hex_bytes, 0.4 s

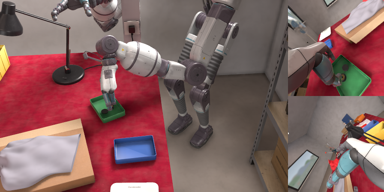R -314 567 1245, -1 10 -99, -100 1 1, 119, tips 21 -14 152, 30 130 154, 6 130 154. L -179 924 1092, 1 100 -1, -16 1 99, 39, tips 23 -17 147, 23 -98 146, 9 -54 93. Camera 984, -2 63 78, 100 3 0

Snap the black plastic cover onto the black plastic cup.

800800800800800800000800800800800800800800800800800800800800800800D2480D7967BF80C8557BF800800800
